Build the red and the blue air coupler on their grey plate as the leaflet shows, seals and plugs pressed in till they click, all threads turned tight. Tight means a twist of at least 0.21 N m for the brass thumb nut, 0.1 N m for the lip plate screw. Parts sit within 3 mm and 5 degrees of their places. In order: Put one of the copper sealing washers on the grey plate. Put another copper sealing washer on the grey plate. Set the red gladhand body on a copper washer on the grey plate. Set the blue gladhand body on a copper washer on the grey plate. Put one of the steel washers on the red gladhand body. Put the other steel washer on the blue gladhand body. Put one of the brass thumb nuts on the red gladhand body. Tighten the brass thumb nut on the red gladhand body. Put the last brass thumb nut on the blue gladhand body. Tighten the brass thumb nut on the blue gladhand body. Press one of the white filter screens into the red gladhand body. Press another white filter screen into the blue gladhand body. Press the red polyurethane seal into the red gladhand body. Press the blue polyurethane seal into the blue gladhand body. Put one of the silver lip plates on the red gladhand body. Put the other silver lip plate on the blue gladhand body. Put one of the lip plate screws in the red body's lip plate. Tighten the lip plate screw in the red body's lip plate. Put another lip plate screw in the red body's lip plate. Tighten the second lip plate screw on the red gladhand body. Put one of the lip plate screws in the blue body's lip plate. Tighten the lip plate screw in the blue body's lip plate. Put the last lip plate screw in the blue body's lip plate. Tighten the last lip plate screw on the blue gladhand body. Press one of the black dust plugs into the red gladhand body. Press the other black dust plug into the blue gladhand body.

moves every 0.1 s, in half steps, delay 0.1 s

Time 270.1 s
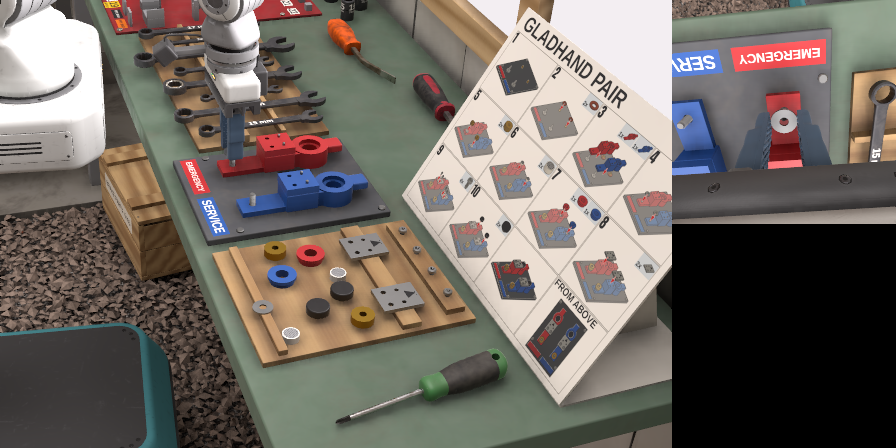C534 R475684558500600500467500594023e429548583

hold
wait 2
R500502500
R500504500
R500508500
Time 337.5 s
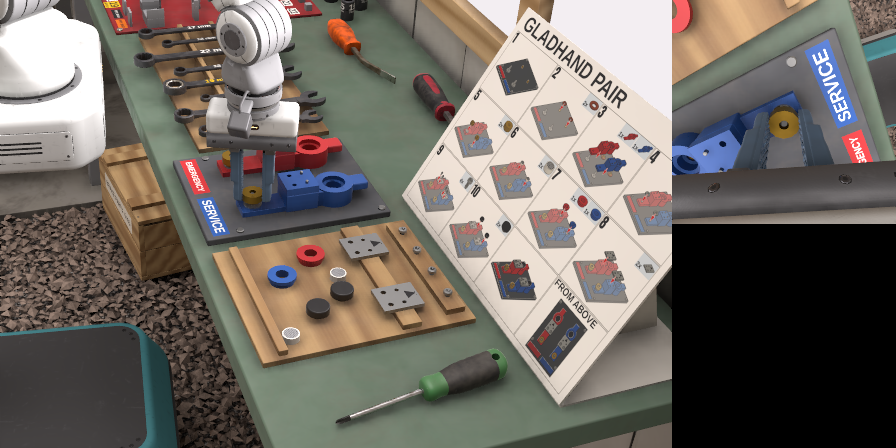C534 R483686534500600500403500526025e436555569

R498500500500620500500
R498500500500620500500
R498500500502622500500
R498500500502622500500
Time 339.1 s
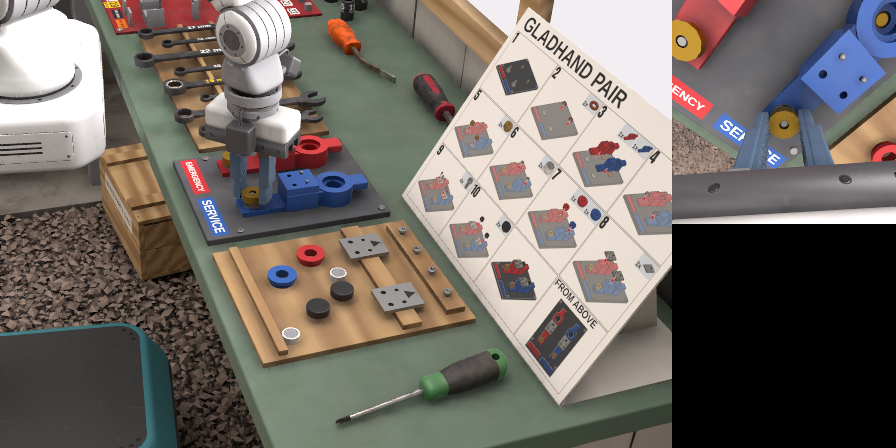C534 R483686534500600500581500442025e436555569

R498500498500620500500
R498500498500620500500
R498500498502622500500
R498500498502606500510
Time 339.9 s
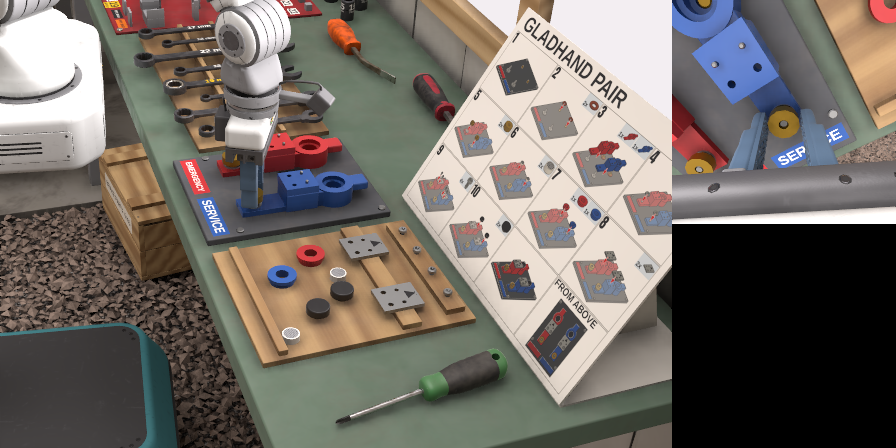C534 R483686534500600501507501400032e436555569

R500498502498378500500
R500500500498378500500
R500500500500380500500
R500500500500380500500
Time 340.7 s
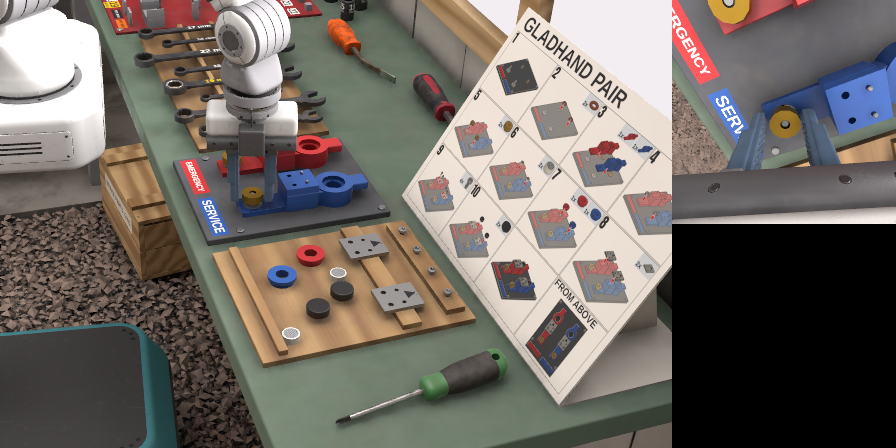C534 R483686534500600501597500526032e436555569

R500500500500380500500
R500500500498378500500
R500500500498378500500
R500498500500380500500
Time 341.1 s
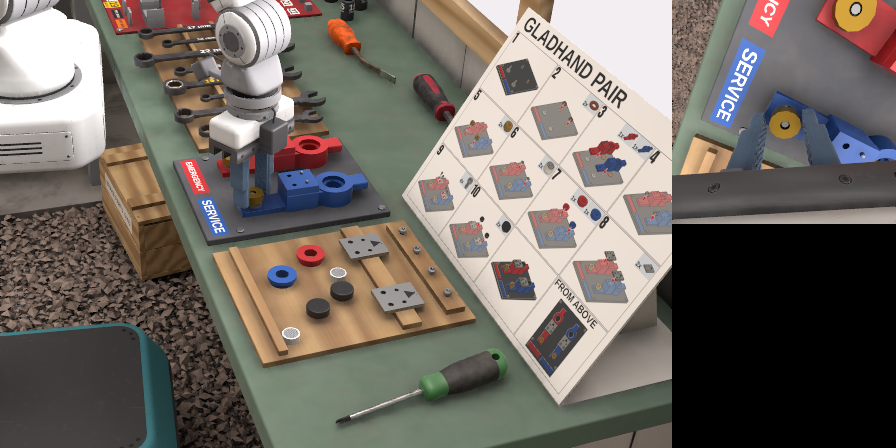C534 R483686534500600501551500586032e437555569

R500498500500380500500
R500500500500380500500
R500500500500380500500
R500500500500378500500
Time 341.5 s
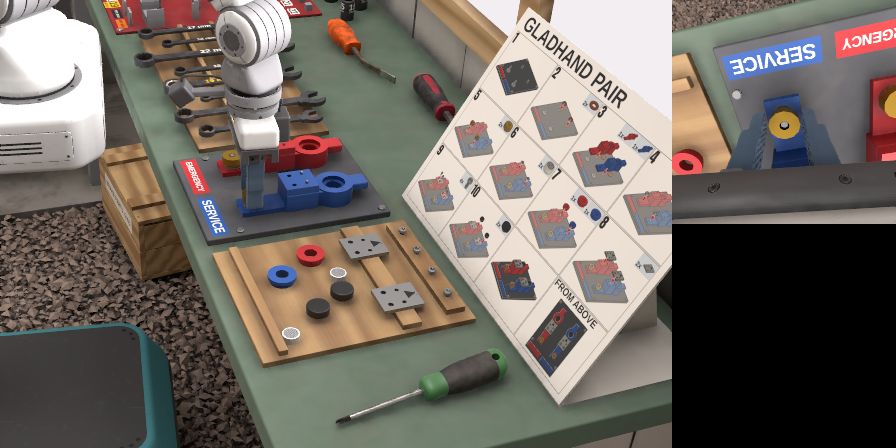C534 R483686534500600500467499595032e436555569

R498500500500378500500
R498500500500380500500
R500500500500380498500
R500500500500380498500
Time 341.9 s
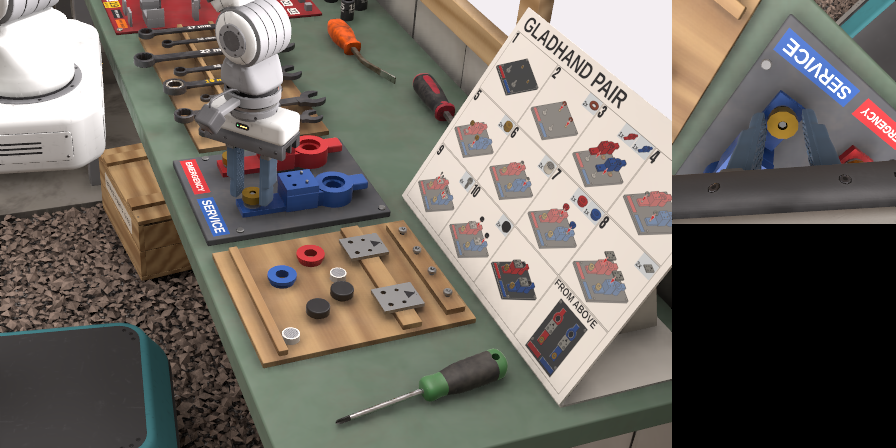C534 R483686534500600501403499525032e436555569

R500498500500378500500
R500498500498386500500
R500500500500428500500
R500500500500472500500
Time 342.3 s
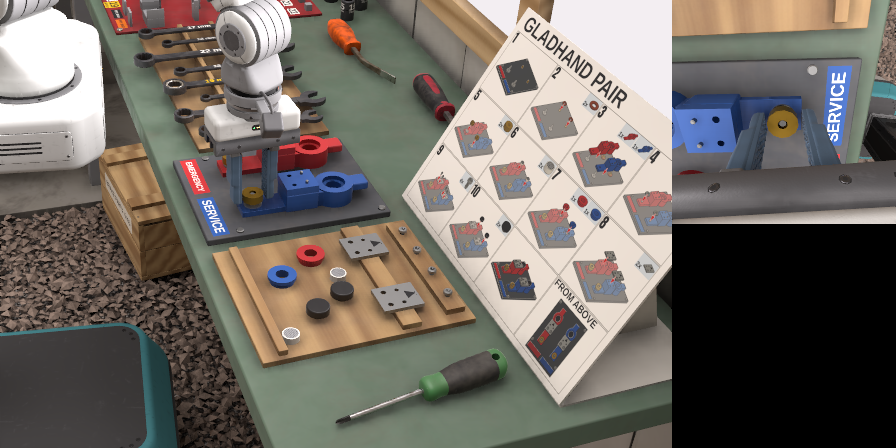C534 R483686534500600500416500446032e436555569

hold
hold
R500500500500550500488
R500500500500598500500
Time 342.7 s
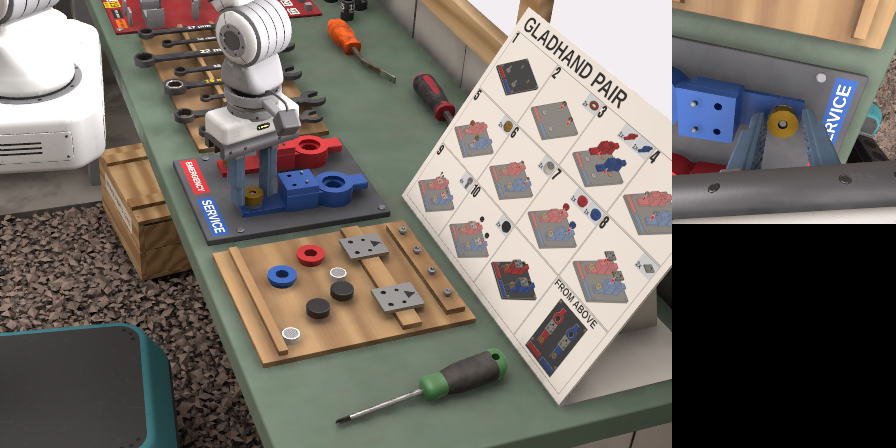C534 R483686534500600500417500444032e437555569

R500500500500620500500
R498500500500620500500
R498500500500620500500
R498500500500622500500
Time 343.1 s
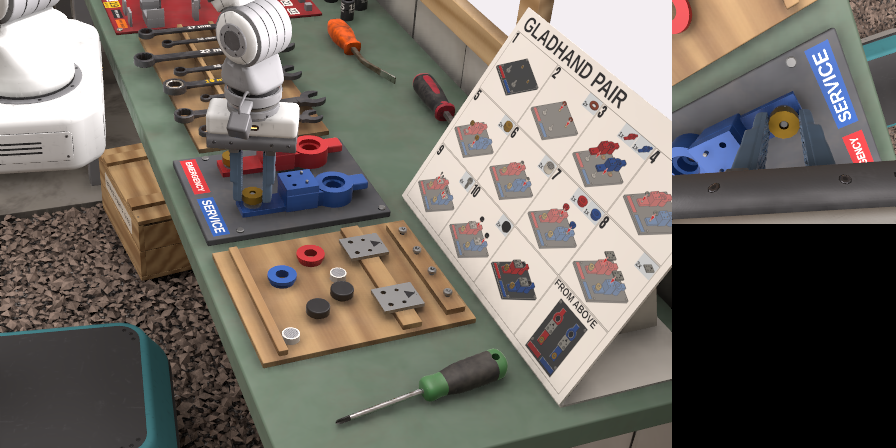C534 R483686534500600500403500526027e437555569

R498500500500622500500
R498500500502620500500
R498500500502620500500
R498500500500622500500
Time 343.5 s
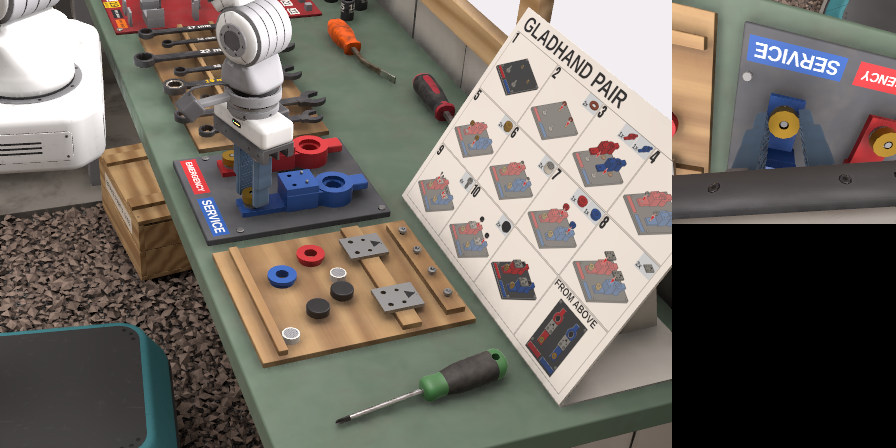C534 R483686534500600501458500591027e436555569

R498500500500622502500
R498500500502620502500
R498500500502620500500
R498500500500622500500
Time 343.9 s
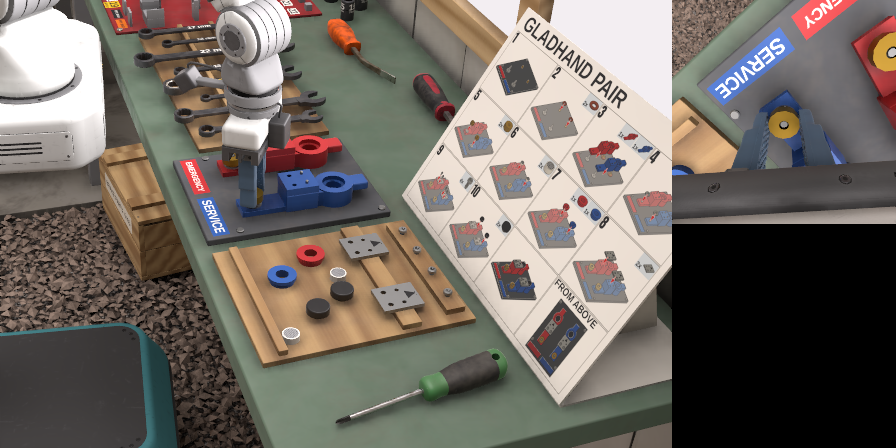C534 R483686534500600500543500590027e436555569

R498500498500622500500
R498500498502620500500
R498500498502620500500
R498500498500622500500
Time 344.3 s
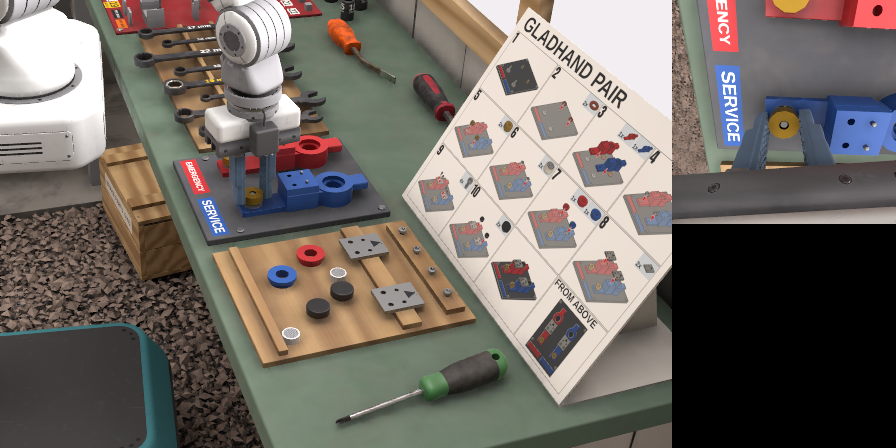C534 R483686534500600501597500525027e436555569

R498500498500622500500
R498500498500620500500
R498500498500620502500
R498500498500620502500
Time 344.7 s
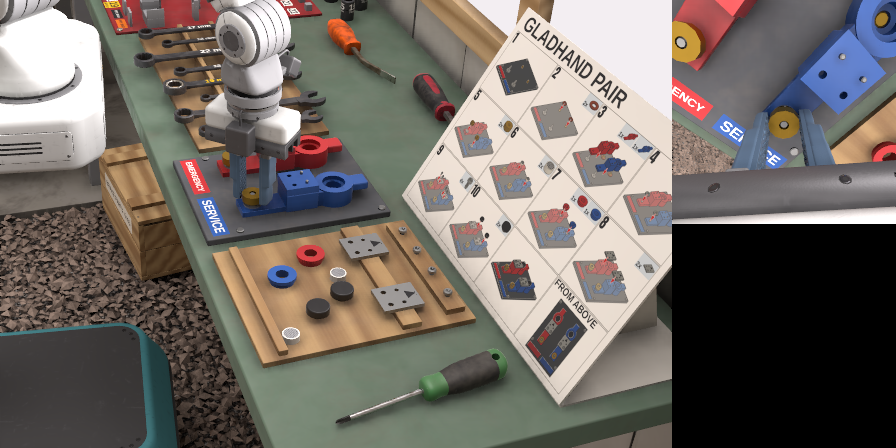C534 R483686534500600500581500442026e437555569

R498500498500622500500
R498500498500622500500
R498500498500622500500
R498500498500604500510
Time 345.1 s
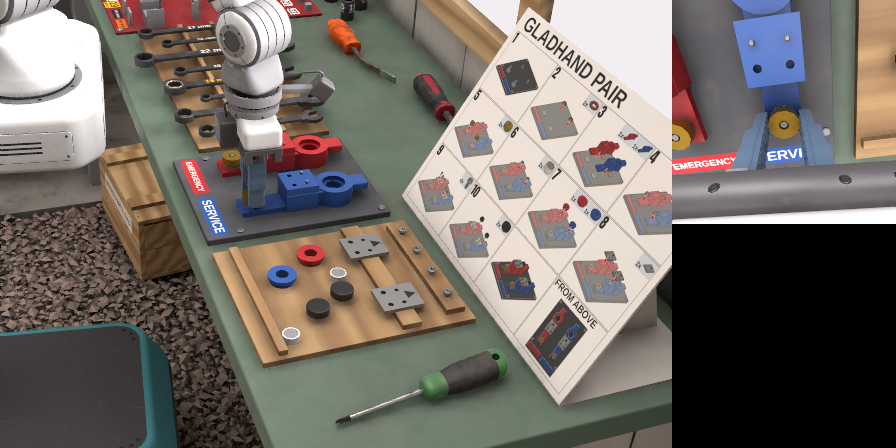C534 R483687534500600500518500402026e437555569

R498500500500524500505
R498500500500436500500
R498500500500388500500
R500500500500380500500
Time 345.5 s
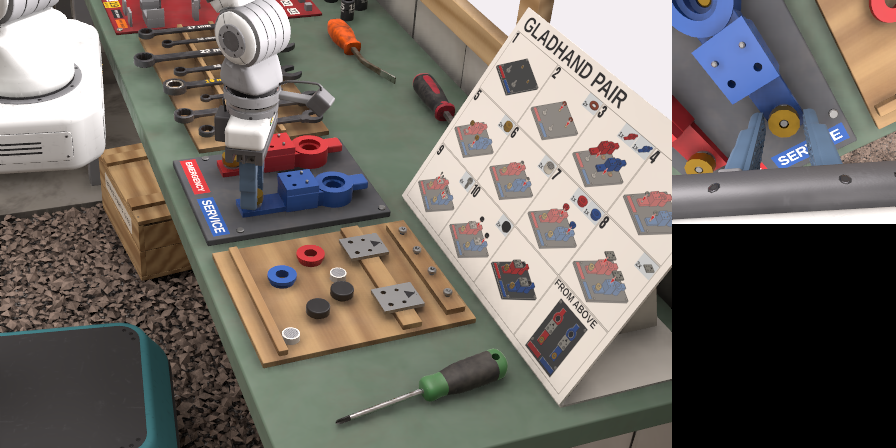C534 R483687534500600500497500400031e437555569

R500500500500380500500
R500498498500378500500
R500498500500378500500
R500500500500380500500
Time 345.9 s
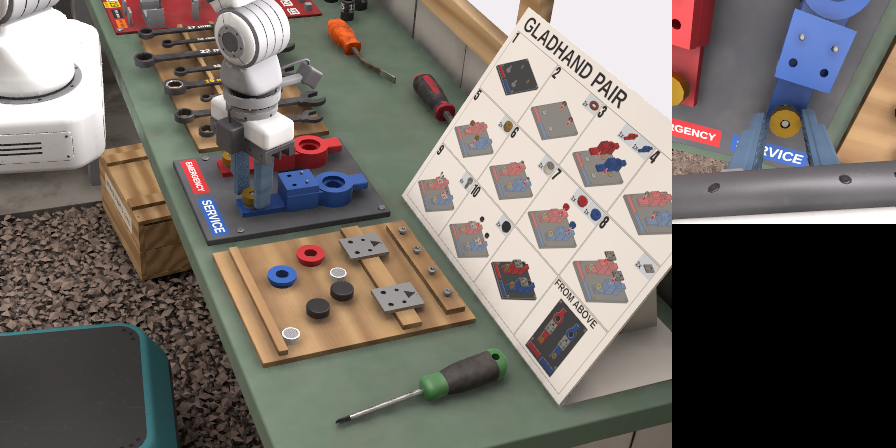C534 R483686534500600501582500443031e436555569

R500500500498380500500
R500500500498378500500
R500500500500378500500
R500500500500380500500
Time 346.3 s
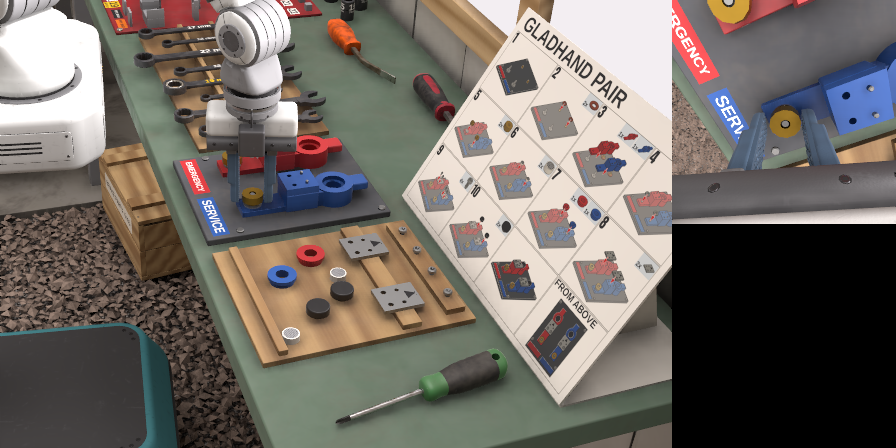C534 R483687534500600500597500526031e437555569

R500500500500380500500
R500500500500378500500
R500500500500378500500
R500500500500380500500
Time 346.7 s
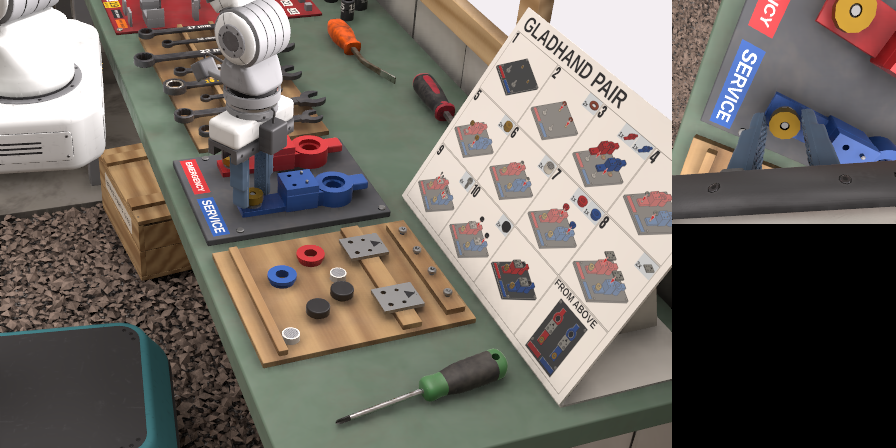C534 R483687534500600501542499591031e437555569

R500498500500380500500
R500498500498380500500
R500500500498378500500
R500500500500378500500
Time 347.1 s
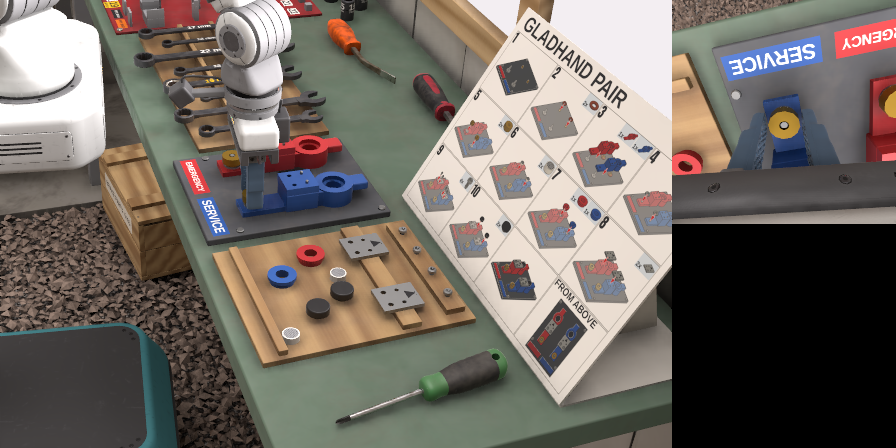C534 R483686534500600500457500590031e437555569

R500500500500380500500
R500500500500380500500
R500500500500380500500
R500500500500380500500
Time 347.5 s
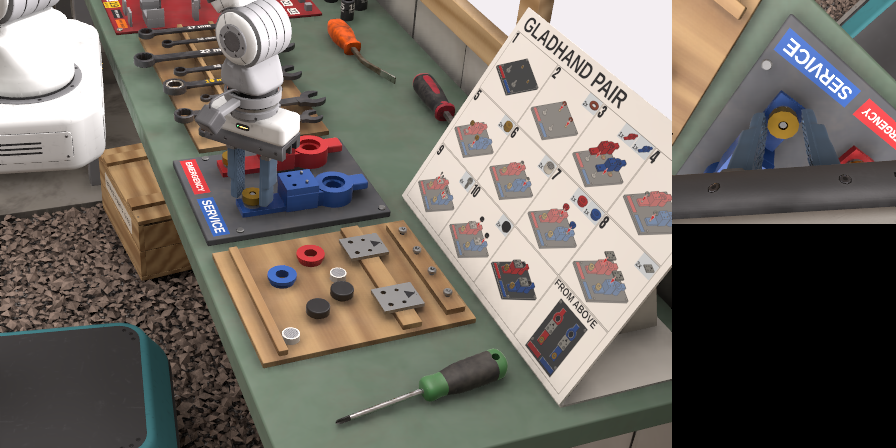C534 R483687534500600500403499525031e437555569

R500500500500378498500
R500500500500394498489
R498500500500476500500
R500500500500566500500
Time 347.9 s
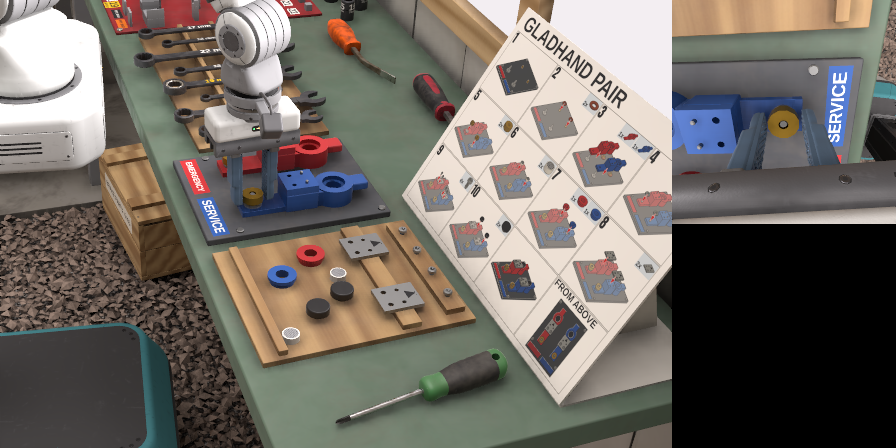C534 R483687534500600500413500451031e437555569

R500500500500612500500
R498500498500620500500
R498500498502622500500
R498500498502622500500
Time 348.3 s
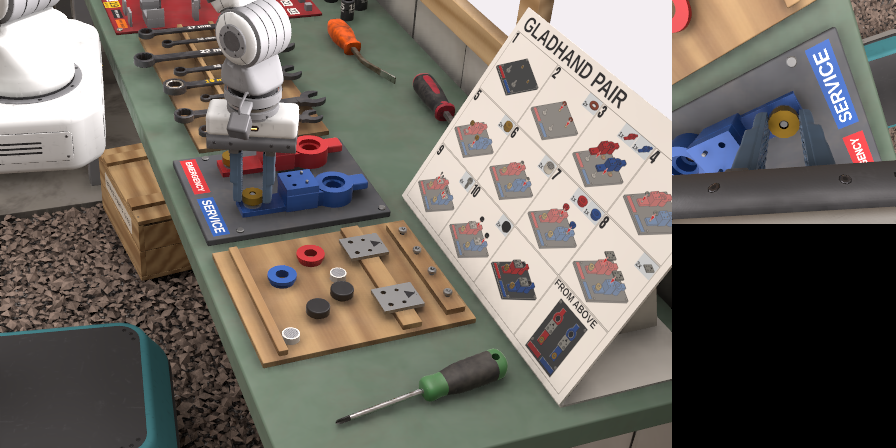C534 R483687534500600500401500515027e437555569

R498500498500622502500
R498500498500622502500
R498500498500622502500
R498500498502622500500
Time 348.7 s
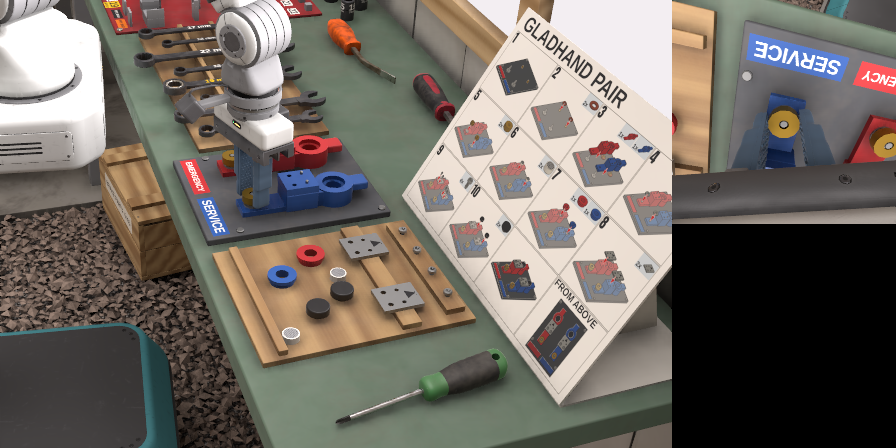C534 R483687534500600500458500591027e437555569

R498500498502622500500
R498500500502622502500
R498500500502622502500
R498500500500622502500
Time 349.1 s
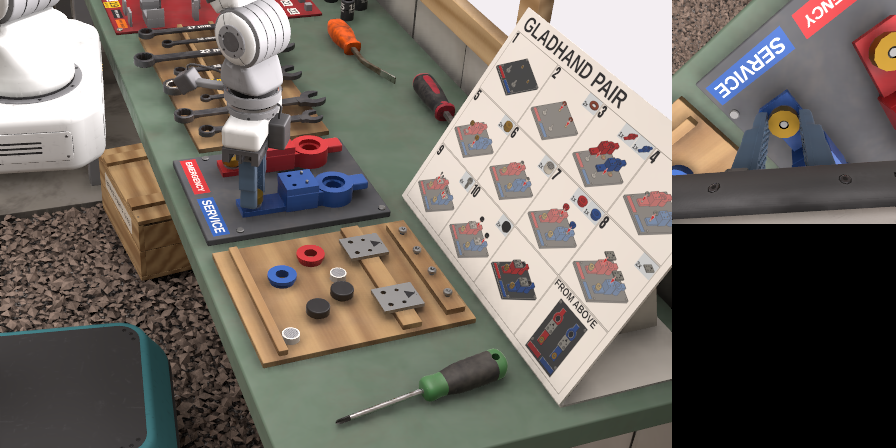C534 R483687534500600500533500595027e437555569

R498500500500620500500
R498500500500620500500
R498500500502620500500
R498500500502622500500
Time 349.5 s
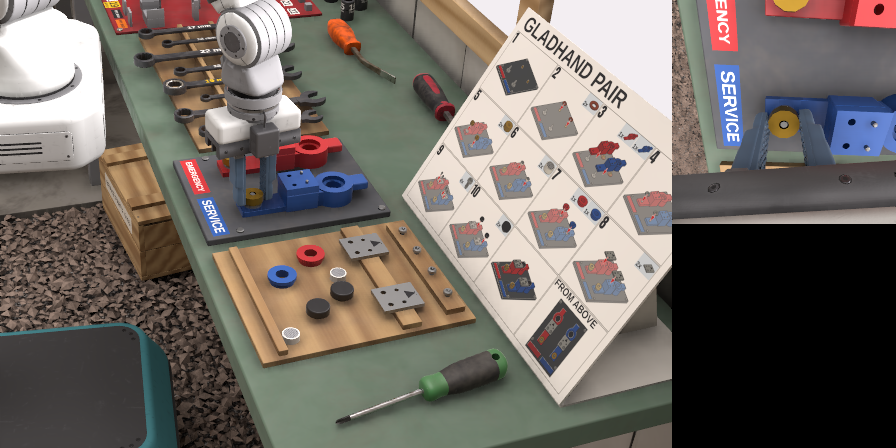C534 R483687534500600500597500525027e437555569

R498500500500622500500
R498500500500620500500
R498500500500620500500
R498500500500622500500
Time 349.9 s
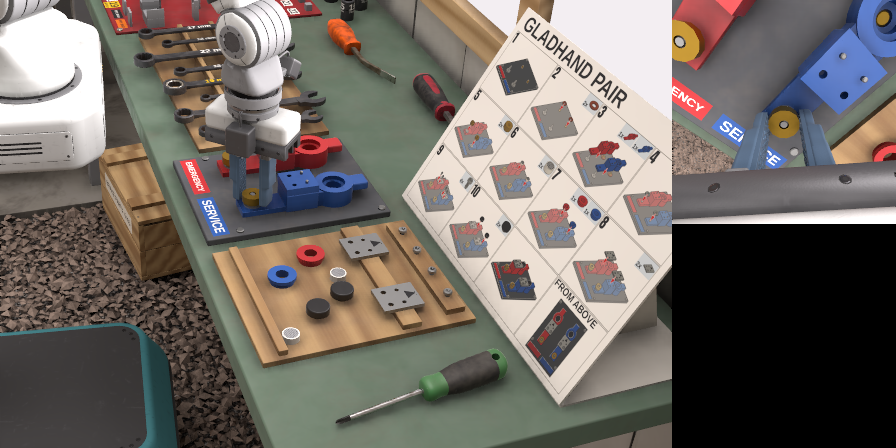C534 R483687534500600500587500451027e437555569

R498500500500622500500
R498500500502620500500
R498500500502620500500
R498500500500612500500
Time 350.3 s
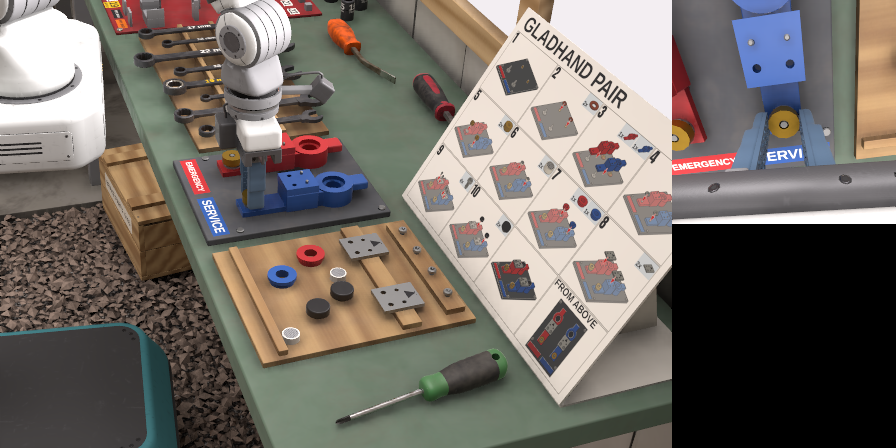C534 R483687534501600500507500400027e437555569

R498500500500572502500
R498500500500530502500
R500500500500492500500
hold
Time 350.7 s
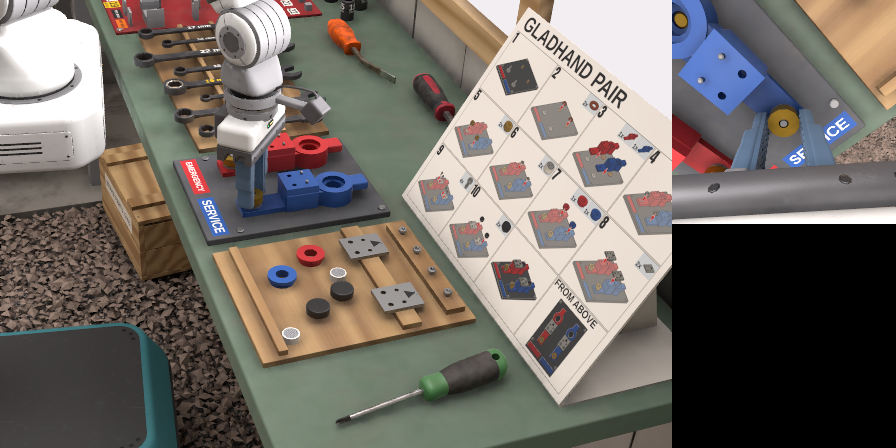C534 R483687534500600500466500406027e437555569

hold
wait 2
R500500500500498500510
R500500500500498500505
hold
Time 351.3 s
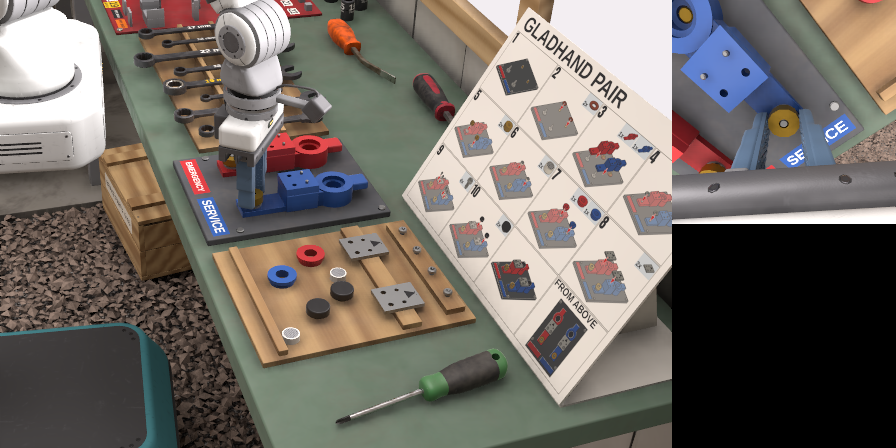C534 R483687534500600500471500404027e437555569

hold
R500500500500486500500
R502498500500446500500
R502498498500408500500
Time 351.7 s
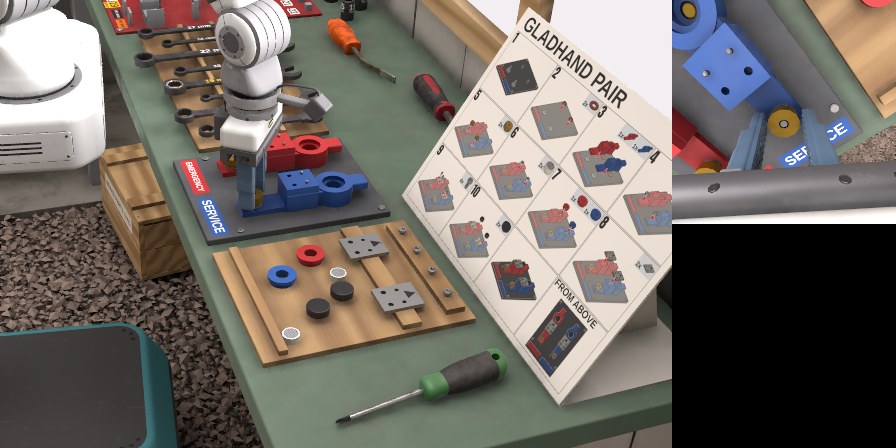C534 R483687534500600500487500401032e437555569

R502500498498390500500
R500500500498402500487
R500500502500442500500
hold
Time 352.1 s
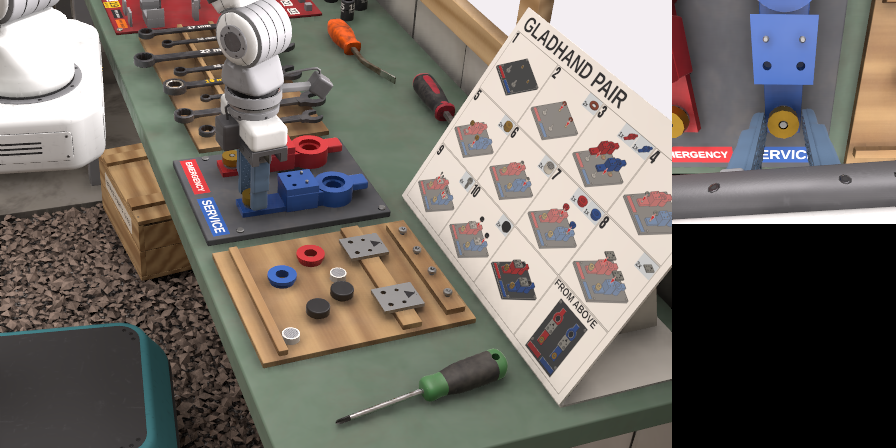C534 R483687534500600500549500413029e437555569

hold
hold
hold
R500500498500510500500
R500500498500538500500
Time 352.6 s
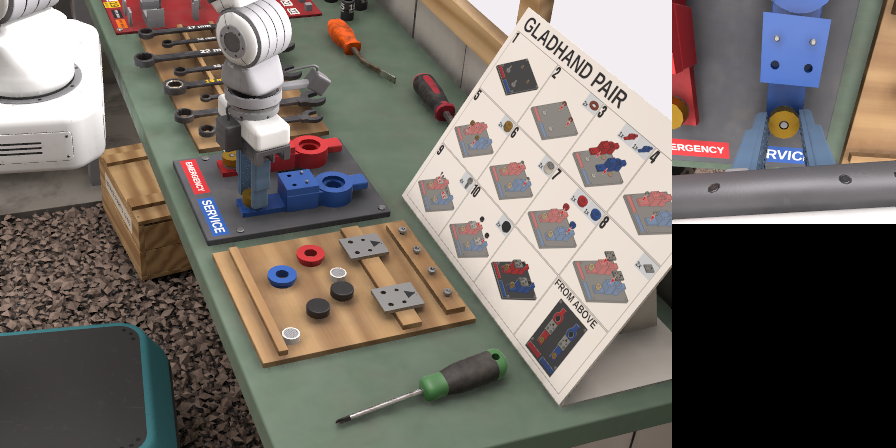C534 R483687534500600500548500413027e437555569

R500500498500568500500
R500500500500582498500
R500500500500582498500
R500500500500580500500
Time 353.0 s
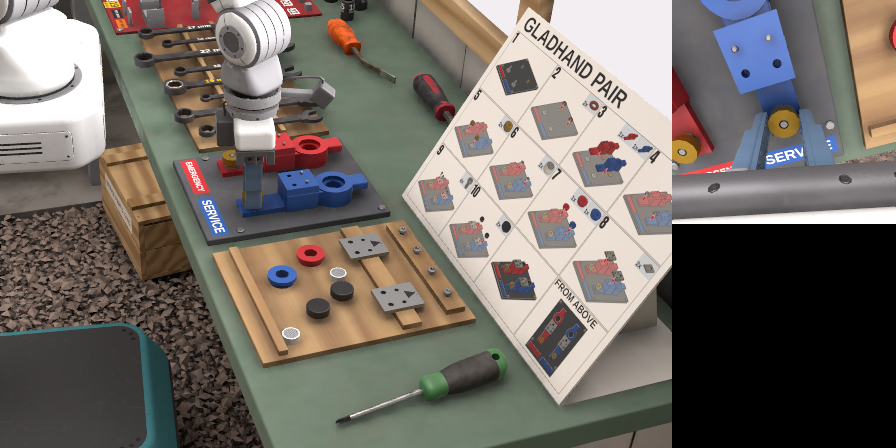C534 R483687534500600500505500400026e437555569

R500500500500570500500
R502500500500544500500
hold
hold
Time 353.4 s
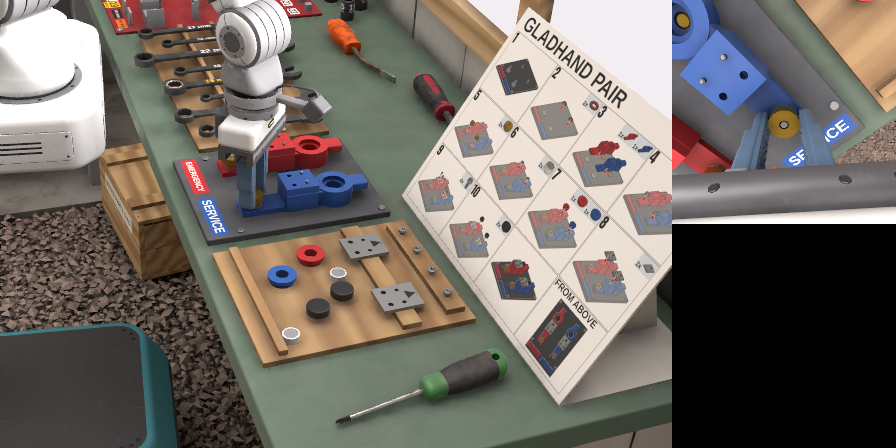C534 R483687534500600500466500406027e437555569

hold
hold
hold
hold
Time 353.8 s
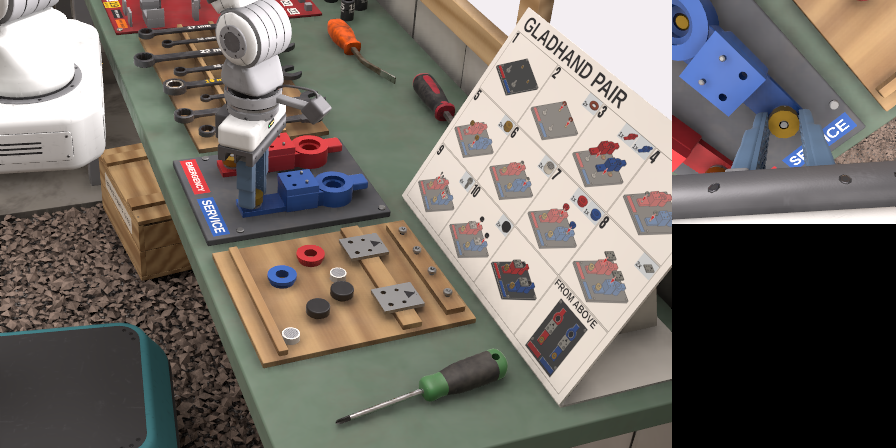C534 R483687534500600500466500406027e437555569

R500502498
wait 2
R500502498500514500500
R500502498500526500500
R500500498500522500500
hold
